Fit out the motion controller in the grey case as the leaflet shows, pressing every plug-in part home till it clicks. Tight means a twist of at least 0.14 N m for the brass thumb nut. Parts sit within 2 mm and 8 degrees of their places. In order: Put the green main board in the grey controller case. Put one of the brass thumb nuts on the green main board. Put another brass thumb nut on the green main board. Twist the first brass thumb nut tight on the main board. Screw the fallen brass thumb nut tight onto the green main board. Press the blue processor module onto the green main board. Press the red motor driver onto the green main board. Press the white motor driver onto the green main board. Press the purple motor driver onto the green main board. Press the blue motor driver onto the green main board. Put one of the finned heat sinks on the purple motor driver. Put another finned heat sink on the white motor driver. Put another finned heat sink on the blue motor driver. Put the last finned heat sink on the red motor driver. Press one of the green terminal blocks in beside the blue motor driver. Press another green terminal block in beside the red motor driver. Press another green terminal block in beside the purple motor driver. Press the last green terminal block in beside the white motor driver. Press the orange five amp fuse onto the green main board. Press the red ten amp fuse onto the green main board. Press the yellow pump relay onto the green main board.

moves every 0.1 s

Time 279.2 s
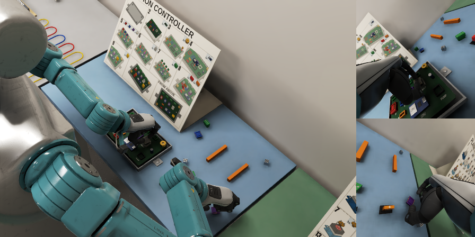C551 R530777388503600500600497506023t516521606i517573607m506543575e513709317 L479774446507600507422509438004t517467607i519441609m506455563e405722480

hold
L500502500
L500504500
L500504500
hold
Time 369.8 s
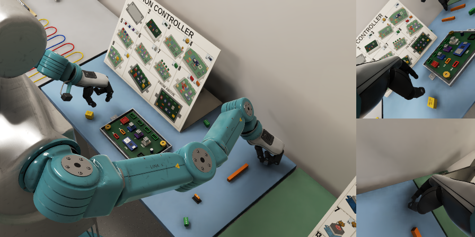C551 R570776429503600499592497461000t515535624i516556625m506544571e509708379 L440763477502600500411502454018t515476624i515430626m507456570e355705497

R497484500500499500500t502514496m500500497 L457492528500511502500m500500502
R488475504500496500500m500500497 L469494520501508501500m500500502
R475472508500493501500 L480497512500505501500m499500502
R459477514500488501500m500500497 L491499506m499500502
R446485518500484500500e501508485 Lm500500502
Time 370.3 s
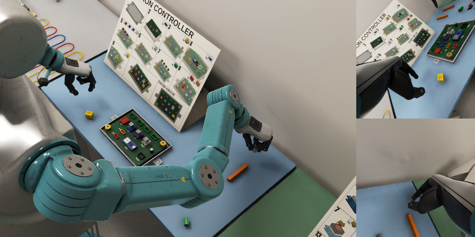C551 R557764434503600500596497474000t515535624i516557625m506544567e513710370 L428761485500600500407500464018t515476624i515430626m506456573e339688498

R438494521500482500500
R435498521499481501500m500500497 L500500500m500500501
R433501522499481501500
R434501522500481501500e489510508
R434501522500481501500e488508512
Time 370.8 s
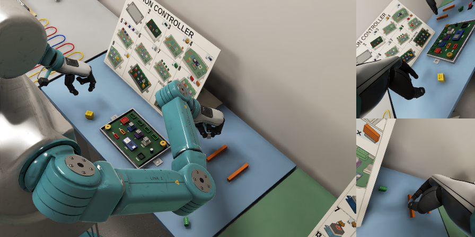C551 R524763445503600500600497507000t515535624i516557625m506544563e509715370 L428761485500600500407500464018t515476624i515430626m506457574e340688498

R435500522500481500500e486507515
R434500522500481500500e483507518
R435501522500481501500e481506520
R435501522499481501500e479505521
R435500522500481500500e477503523
